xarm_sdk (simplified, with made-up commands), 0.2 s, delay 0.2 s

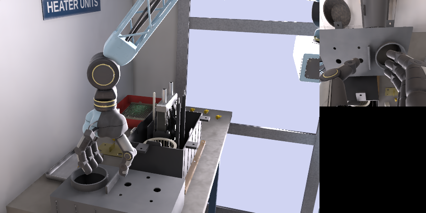R 662 471 158, 1 -1 -100, 100 -6 1, 71, tips 0 -48 176, 30 46 178, 0 46 178, -30 47 178. Base. Camera 276 1221 651, 28 -89 -35, -95 -30 2
arm.set_servo_cartesian([661.6, 471.0, 158.2, 179.6, 0.6, 86.3])
arm.set_gripper_position(397)
arm.move_thumb(0.0, -48.4, 175.8)
arm.move_index(30.3, 46.3, 177.9)
arm.move_middle(0.0, 46.0, 177.7)
arm.move_ring(-30.3, 46.7, 177.7)
base.move(0.0, 0.0, 0.0)

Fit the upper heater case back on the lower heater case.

arm.set_servo_cartesian([660.4, 471.1, 147.2, 179.5, 0.5, 86.3])
arm.move_thumb(0.0, -48.5, 175.7)
arm.move_index(30.3, 46.9, 177.8)
arm.move_middle(0.0, 46.3, 177.6)
arm.move_ring(-30.3, 47.0, 177.7)
base.move(0.1, 0.0, 0.0)
